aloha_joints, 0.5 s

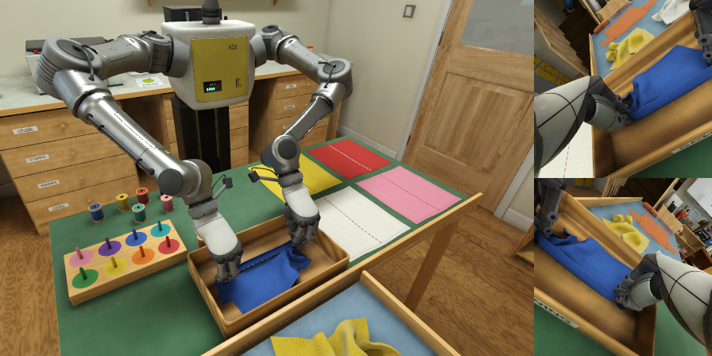R joints 85 61 -107 80 -107 29 -130, 724 -295 795, 0 0 -100, 100 8 0, 0, tips 18 46 134, 27 55 136, 8 55 135, -11 51 131. L joints 85 17 -98 79 48 -63 98, 727 -99 795, 1 0 -100, -100 1 -1, 0, tips 17 -44 135, 26 -55 136, 6 -53 136, -11 -52 131. Torso joints 645. Base. Camera 1156 -494 1360, -69 47 -55, 55 84 4
[1.484, 0.299, -1.717, 1.381, 0.831, -1.092, 1.708, 0.00, 0.017, -0.044, 0.135, 0.026, -0.055, 0.136, 0.006, -0.053, 0.136, -0.011, -0.052, 0.131, 1.484, 1.062, -1.863, 1.394, -1.862, 0.511, -2.273, 0.00, 0.018, 0.046, 0.134, 0.027, 0.055, 0.136, 0.008, 0.055, 0.135, -0.011, 0.051, 0.131, 0.645, 0.000, 0.000, 0.000]

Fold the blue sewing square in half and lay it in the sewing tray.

[1.483, 0.299, -1.717, 1.382, 0.831, -1.093, 1.707, 0.00, 0.022, -0.080, 0.116, 0.020, -0.034, 0.126, 0.005, -0.043, 0.129, -0.011, -0.055, 0.131, 1.482, 1.060, -1.865, 1.389, -1.846, 0.512, -2.287, 0.00, 0.022, 0.079, 0.116, 0.020, 0.034, 0.126, 0.006, 0.046, 0.130, -0.011, 0.054, 0.131, 0.645, 0.000, 0.000, 0.000]
